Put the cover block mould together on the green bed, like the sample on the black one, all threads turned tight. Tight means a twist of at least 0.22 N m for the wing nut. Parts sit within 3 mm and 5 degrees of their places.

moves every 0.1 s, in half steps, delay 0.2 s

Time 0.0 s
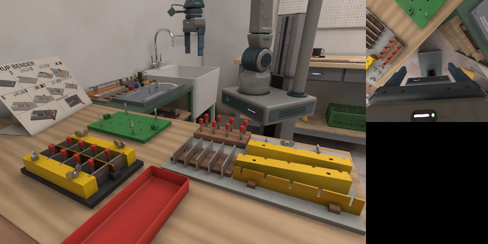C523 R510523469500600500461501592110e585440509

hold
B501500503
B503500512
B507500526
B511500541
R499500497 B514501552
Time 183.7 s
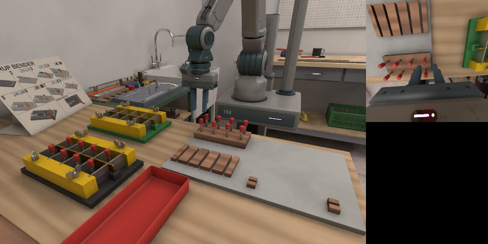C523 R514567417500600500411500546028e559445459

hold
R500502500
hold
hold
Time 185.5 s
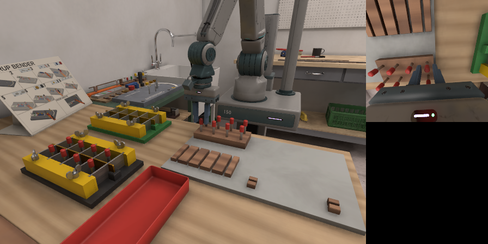C523 R514576417500600500412500547028e555448452

R500500500
R500492500
R500474500
R495454504
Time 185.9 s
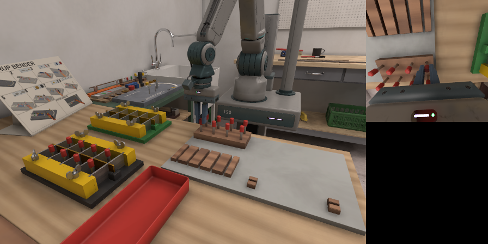C523 R514576417500600500412500547012e555448453

R485436509
R460436521
R431450539
R409472550
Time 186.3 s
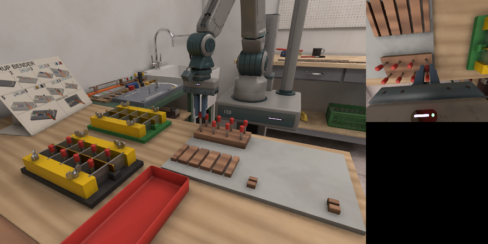C523 R512566418500600500412500547012e558444460

R399488556
R395498558
R395500558e449518483
R398500557
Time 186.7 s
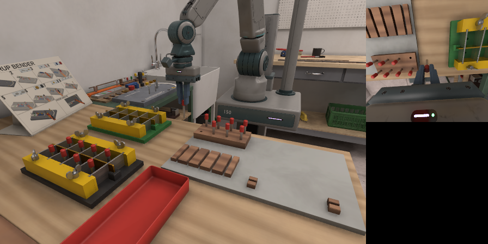C523 R494561428501600500412501547012e551446461

R398500557
R397500559
R395500558
R396500556
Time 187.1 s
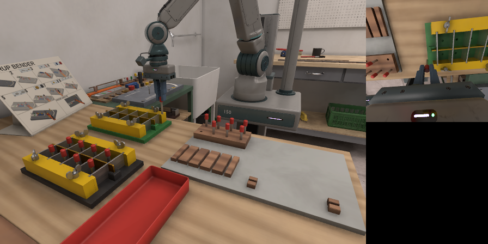C523 R472561439501600500412501547012e539451458

R398500557
R398500557
R396500556
R399504556
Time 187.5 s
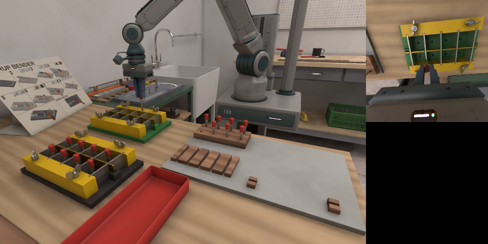C523 R451561451501600499412501547012e524459459

R404510552
R424522543
R451540527
R477550513
